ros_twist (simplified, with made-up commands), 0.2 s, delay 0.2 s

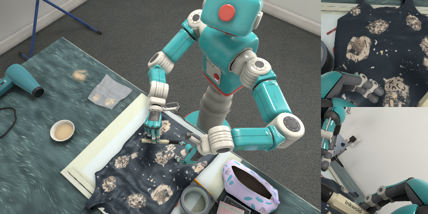R 457 145 94, 37 52 -77, 56 54 63, 6, tips 7 22 82, 17 36 83, 6 39 84, -6 28 37, -14 28 34. L 414 212 94, 10 -79 -61, -63 -52 57, 27, tips 10 -12 82, 16 -49 83, 4 -49 83, -6 -27 43, -14 -26 39. Camera 619 425 804, -29 -45 -84, -84 54 0

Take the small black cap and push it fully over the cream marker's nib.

right_twist: {linear: {x: 0.000, y: 0.000, z: 0.000}, angular: {x: 0.00, y: 0.00, z: 0.00}}
right_gripper: {position: 0.000}
right_thumb: {thumb_x: 0.009, thumb_y: -0.001, thumb_z: 0.003}
right_index: {index_x: 0.000, index_y: 0.000, index_z: 0.000}
right_middle: {middle_x: 0.000, middle_y: 0.000, middle_z: 0.000}
right_ring: {ring_x: 0.000, ring_y: 0.000, ring_z: 0.000}
right_little: {little_x: 0.000, little_y: 0.000, little_z: 0.000}
left_twist: {linear: {x: 0.003, y: -0.021, z: -0.013}, angular: {x: -0.18, y: 0.00, z: 0.08}}
left_gripper: {position: 0.027}
left_thumb: {thumb_x: 0.000, thumb_y: 0.000, thumb_z: 0.000}
left_index: {index_x: 0.000, index_y: 0.000, index_z: 0.000}
left_middle: {middle_x: 0.000, middle_y: 0.000, middle_z: 0.000}
left_ring: {ring_x: 0.000, ring_y: 0.000, ring_z: 0.000}
left_little: {little_x: 0.000, little_y: 0.000, little_z: 0.000}
